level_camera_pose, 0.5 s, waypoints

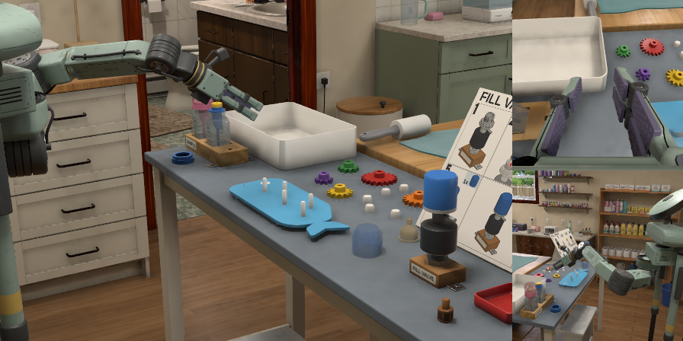R -33 474 1953, 74 58 33, 40 0 -92, 41. Base. Camera 642, -1 31 95, 100 3 0
R492619738574558533540500408041 B500500500

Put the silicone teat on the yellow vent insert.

R519625696581558505506500400041
